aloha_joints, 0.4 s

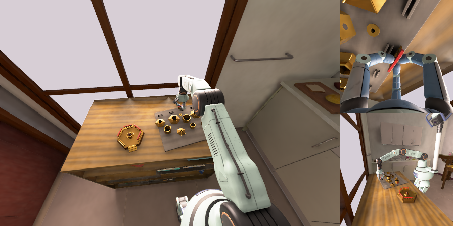R joints -3 66 44 0 64 -6, 680 37 26, 0 0 -100, 99 16 0, 10, tips 0 -14 134, 11 7 133, -11 7 133. Torso joints 307. Base. Head -6 50. Camera 46 202 715, 64 -7 -77, -11 -99 0
[-0.053, 1.159, 0.772, -0.004, 1.116, -0.101, 0.07, 0.000, -0.014, 0.134, 0.011, 0.007, 0.133, -0.011, 0.007, 0.133, 0.307, 0.000, 0.000, 0.000, -0.106, 0.872]

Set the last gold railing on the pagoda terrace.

[-0.053, 1.160, 0.771, -0.004, 1.116, -0.101, 0.05, 0.000, -0.012, 0.131, 0.009, 0.005, 0.130, -0.006, 0.004, 0.131, 0.307, 0.000, 0.000, 0.000, -0.107, 0.872]
